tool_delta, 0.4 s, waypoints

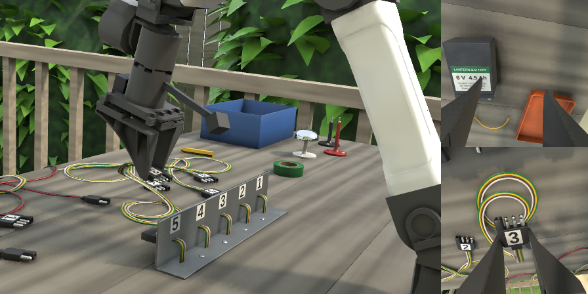R -81 221 792, -21 97 13, -49 1 -87, 32. L -357 176 249, 2 100 -3, -53 -1 -85, 75. Camera 1109, 2 22 98, 100 -8 0

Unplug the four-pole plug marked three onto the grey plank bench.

R526540501501529500490 L500500500
